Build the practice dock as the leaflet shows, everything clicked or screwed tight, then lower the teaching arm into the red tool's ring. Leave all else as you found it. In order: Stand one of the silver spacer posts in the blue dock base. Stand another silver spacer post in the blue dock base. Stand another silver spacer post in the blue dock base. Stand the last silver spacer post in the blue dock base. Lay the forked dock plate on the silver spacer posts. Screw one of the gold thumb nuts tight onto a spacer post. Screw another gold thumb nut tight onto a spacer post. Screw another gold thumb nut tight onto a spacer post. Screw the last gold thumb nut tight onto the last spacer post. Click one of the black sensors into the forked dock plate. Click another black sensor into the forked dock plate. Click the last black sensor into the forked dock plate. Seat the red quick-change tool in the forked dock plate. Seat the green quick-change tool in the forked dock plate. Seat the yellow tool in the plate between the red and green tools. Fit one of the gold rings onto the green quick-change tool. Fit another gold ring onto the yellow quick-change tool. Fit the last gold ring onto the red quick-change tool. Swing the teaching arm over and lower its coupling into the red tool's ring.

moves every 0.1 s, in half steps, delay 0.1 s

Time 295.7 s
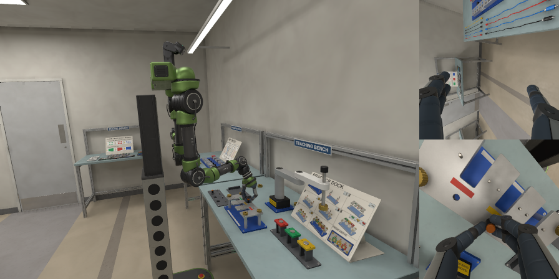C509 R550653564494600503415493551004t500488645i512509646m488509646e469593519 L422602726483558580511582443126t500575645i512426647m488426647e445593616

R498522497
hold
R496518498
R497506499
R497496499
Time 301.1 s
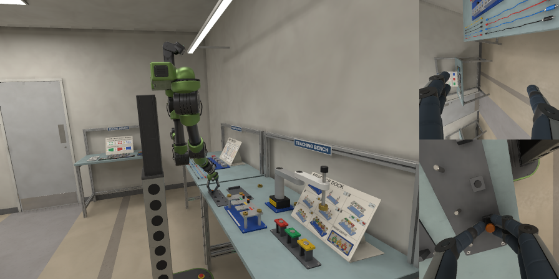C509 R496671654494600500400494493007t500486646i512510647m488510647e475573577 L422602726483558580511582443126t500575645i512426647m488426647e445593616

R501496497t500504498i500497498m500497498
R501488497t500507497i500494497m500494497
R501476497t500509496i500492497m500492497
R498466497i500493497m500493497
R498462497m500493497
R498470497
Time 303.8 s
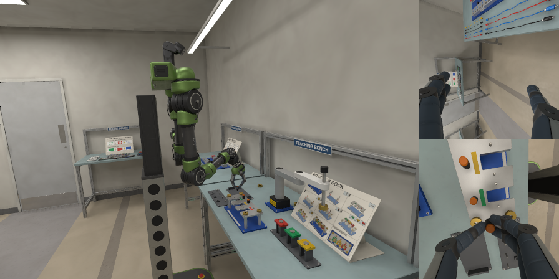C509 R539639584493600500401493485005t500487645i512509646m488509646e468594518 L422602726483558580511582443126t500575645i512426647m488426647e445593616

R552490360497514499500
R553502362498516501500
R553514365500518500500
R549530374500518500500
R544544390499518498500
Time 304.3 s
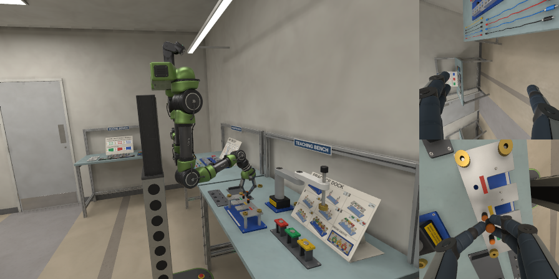C509 R550640557492600501400492496005t500487645i512509646m488509646e461593514 L422602726483558580511582443126t500575645i512426647m488426647e445593616

R531554421499514498500
R519556453
R509542477
R502524492499502498500
hold
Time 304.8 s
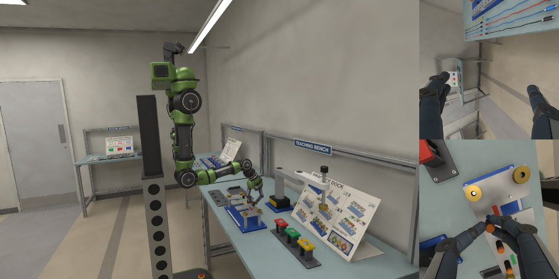C509 R554649546492600501400492502005t500487645i512509646m488509646e460593515 L422602726483558580511582443126t500575645i512426647m488426647e445593616

hold
hold
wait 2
R499504498
R499510498
R499512498501500502500
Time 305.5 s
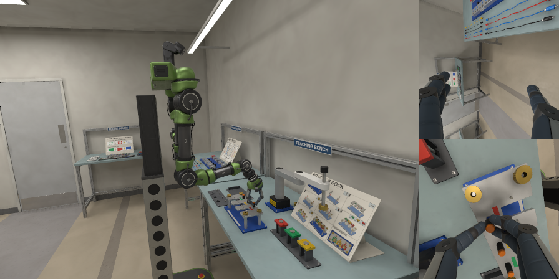C509 R554650546493600501400493502005t500487645i512509646m488509646e460593515 L422602726483558580511582443126t500575645i512426647m488426647e445593616

R499512498
R499510498
R499510498
hold
hold
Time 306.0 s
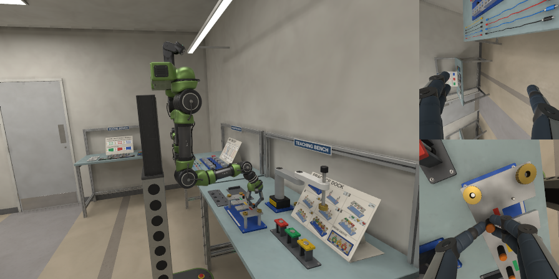C509 R554653546492600501400492502005t500487645i512509646m488509646e460593515 L422602726483558580511582443126t500575645i512426647m488426647e445593616

hold
R499506498t500510496i500492497m500491496
R499512498t500512495i500491496m500490496
R499520498
R499524498
Ri500491497m500489496
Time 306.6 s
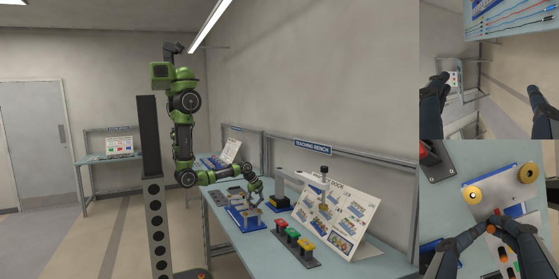C509 R554653546493600501400493502003t500489644i512509646m488509646e461593515 L421602726484558580512582443126t500575645i512426647m488426647e445593616

hold
R497508499
R497498499
R497492499
R497492499
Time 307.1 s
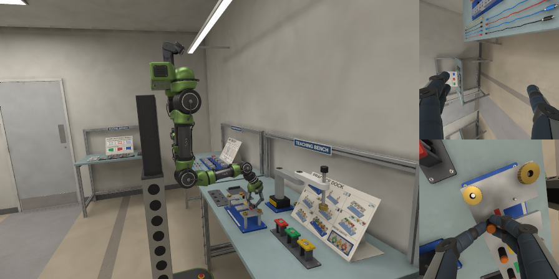C509 R554653546492600501400492502004t500488644i512509646m488509646e460593515 L422602726483558580511582443126t500575645i512426647m488426647e445593616

R497492499
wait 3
R500498500t500506498i500495498m500495498
R500500500t500501500i500501500m500501500
Rt500499500i500502500m500502500
R500496500t500497500i500502500m500502500
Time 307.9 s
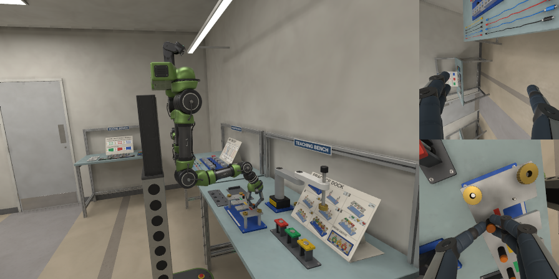C509 R554653546492600501400492502006t500487645i512510647m488511647e460593515 L422601726483558580511582443126t500575645i512426647m488426647e445593616

R498478504t500496500i500503500m500503500
R496458512499500498500t500491500i500510499m500510499
R494446538498500494500t500483501i500520499m500519499
R492446566499500491500t500478501i500527499m500523500
R487448591498500489500t500485501i500518500m500517500
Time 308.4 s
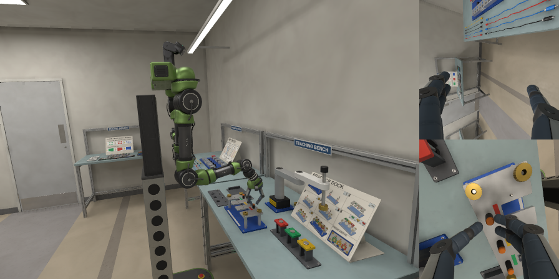C509 R554647550494600501400494502033t500474645i512524646m488524647e461593515 L422602726483558580511582443126t500575645i512426647m488426647e445593616

R487450598498500489500t500492500i500508500
R490462574499500491500
R495478542m500501500
hold
hold
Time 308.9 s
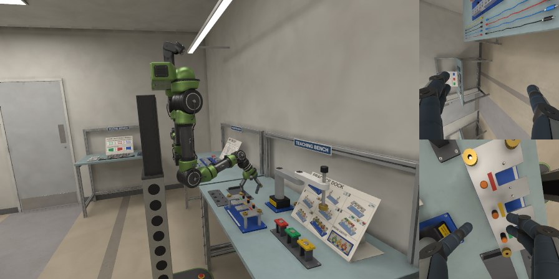C509 R553639564500600499400500502057t500463646i512537646m488537647e465593516 L422602726483558580511582443126t500575645i512426647m488426647e445593616

hold
hold
B500495502
B500487505
B501476508
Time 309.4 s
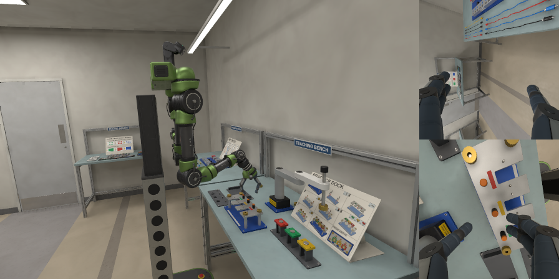C509 R553639564500600499400500502057t500463646i512537646m488537647e466593514 L421602726483558580512581443126t500575645i512426647m488426647e445593614

B502467511
B502458515
B502450518
B502442521
B503437522
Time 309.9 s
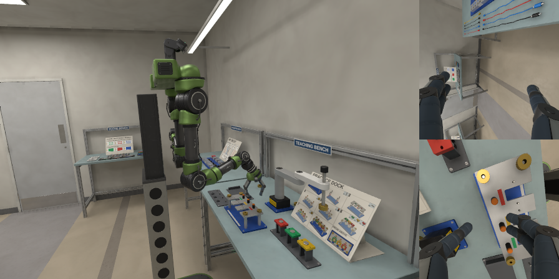C509 R559639550500600500400500497057t500463646i512537646m488537647e475593494 L419602705479558579514582444126t500575645i512426647m488426647e449593592

B503433524
B504430525
B504427526
B504427526
B503428526
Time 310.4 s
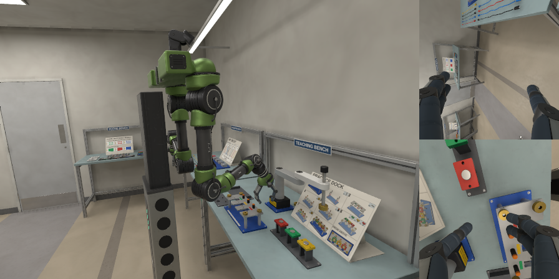C509 R571639527500600500401500488057t500463646i512537646m488537647e493593463 L418602669472558577519582445126t500575645i512426647m488426647e458593560

B503430525
B503433524
B503439522
B503446520
B502453517
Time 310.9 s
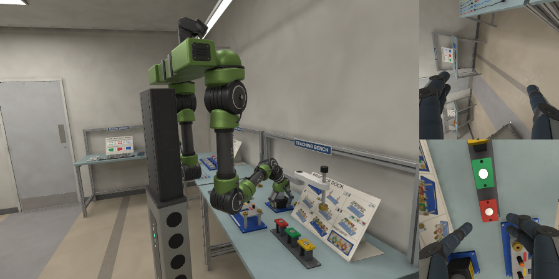C509 R584639506500600500402500480057t500463646i512537646m488537647e511593437 L420601634466558574524582448126t500575645i512426647m488426647e468593530

B502461514
B501470511
R495498503 B501480507
B500490503
hold
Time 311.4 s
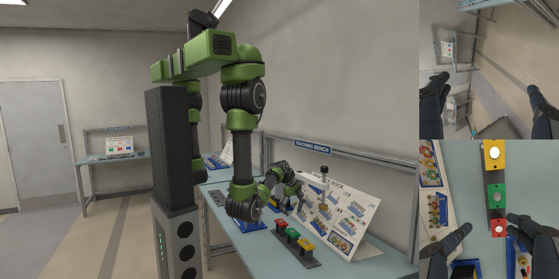C509 R591639496500600500403500476057t500463646i512537646m488537647e519593426 L422601617463557573526582449126t500575645i512426647m488426647e473593518

hold
hold
hold
hold
hold
